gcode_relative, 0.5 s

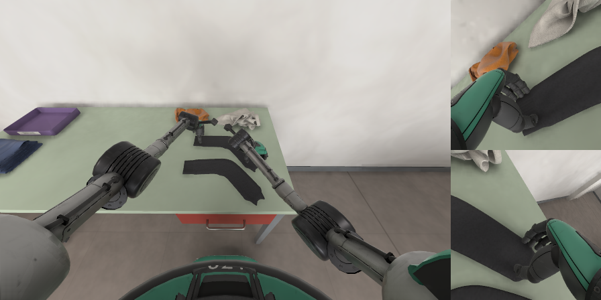R 548 -128 827, 1 1 -100, 55 -84 0, 44, tips 15 17 124, 21 76 125, 4 76 125, -13 76 121, -28 79 109. L 694 131 826, -1 0 -100, -100 1 1, 44, tips 15 -18 125, 21 -76 125, 4 -76 125, -13 -76 121, -28 -78 109. Base. Head 0 46. Camera 100 0 1389, 66 0 -75, 0 -100 0

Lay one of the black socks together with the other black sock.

T1 G91 G1 X-0.7 Y1.0 Z-8.1
T2 G91 G1 X-1.5 Y0.0 Z-8.6 A0.0 B0.0 C0.0 S43.4
